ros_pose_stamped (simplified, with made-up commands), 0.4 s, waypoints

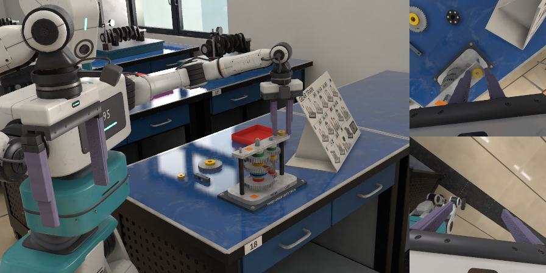R 333 -385 397, 0 0 -100, 0 -100 0, 128. L 463 548 186, 0 0 -100, 88 47 0, 36. Base. Camera 770 -944 731, -34 88 -34, 94 34 -6
right_pose: {position: {x: 0.3328, y: -0.3846, z: 0.3974}, orientation: {x: -1.000, y: 0.001, z: 0.000, w: 0.000}}
right_gripper: {position: 0.1280}
left_pose: {position: {x: 0.4633, y: 0.5476, z: 0.1856}, orientation: {x: -0.513, y: -0.858, z: 0.000, w: 0.000}}
left_gripper: {position: 0.0356}
base: {forward: 0.0000, left: 0.0000, turn_left: 0.000}

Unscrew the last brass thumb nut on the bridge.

right_pose: {position: {x: 0.3326, y: -0.3845, z: 0.3975}, orientation: {x: -1.000, y: 0.001, z: 0.000, w: 0.000}}
left_pose: {position: {x: 0.4629, y: 0.5482, z: 0.1859}, orientation: {x: -0.851, y: -0.526, z: 0.001, w: 0.000}}
base: {forward: -0.0002, left: 0.0000, turn_left: 0.000}
